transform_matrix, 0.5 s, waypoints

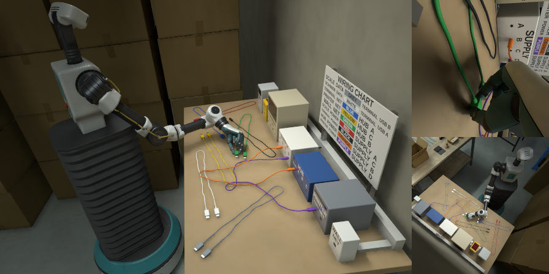R 507 -439 853, -44 -57 -69, 79 -62 1, 3, tips 15 34 124, 16 60 126, 7 44 67, -10 40 59, -21 40 53. Base. Camera -168 -1332 1658, 42 73 -53, 83 -55 -10
matrix: 0.432 0.787 -0.441 0.507 0.542 -0.617 -0.570 -0.439 -0.721 0.007 -0.693 0.853; gripper: 0.003; thumb: 0.015 0.034 0.124; index: 0.016 0.060 0.126; middle: 0.007 0.044 0.067; ring: -0.010 0.040 0.059; little: -0.021 0.040 0.053
base: 0.000 0.000 0.000

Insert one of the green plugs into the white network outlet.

matrix: 0.294 0.907 -0.302 0.510 0.630 -0.421 -0.652 -0.441 -0.719 0.001 -0.695 0.898; gripper: 0.000; thumb: 0.017 0.045 0.121; index: 0.019 0.046 0.121; middle: 0.007 0.045 0.063; ring: -0.010 0.042 0.057; little: -0.021 0.041 0.052
